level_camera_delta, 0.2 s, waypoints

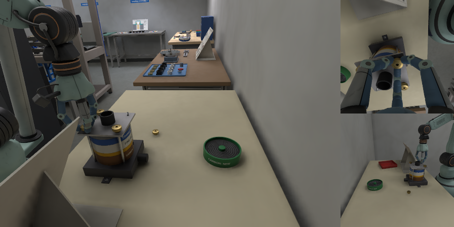R -248 266 449, -1 100 0, -64 -1 77, 19, tips 0 -17 146, 15 8 146, -15 9 146. Base. Camera 431, -2 47 88, 100 5 0

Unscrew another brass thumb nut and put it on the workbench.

R500499500500499500485t500517491i482487488m521488487 B500500500
